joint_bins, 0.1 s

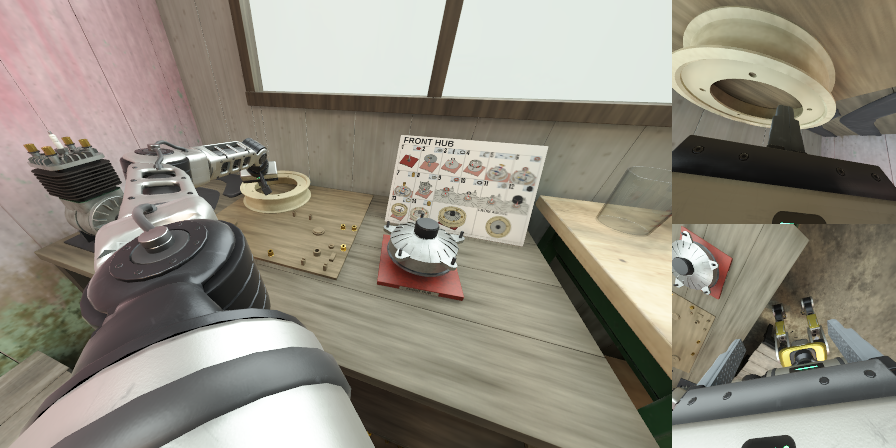R joints 163 -9 -133 53 -7 108 -135, 340 25 488, 0 0 -100, 0 -100 0, 110. L joints 95 101 -105 57 69 -48 -139, 240 860 101, 18 62 -76, -96 28 1, 0. Torso joints 359. Base. Head 60 35. Camera 85 76 450, 42 71 -57, 86 -51 0

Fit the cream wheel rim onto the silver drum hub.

128 128 128 127 128 128 128 255 126 121 119 115 139 137 124 0 128 128 128 128 128 128
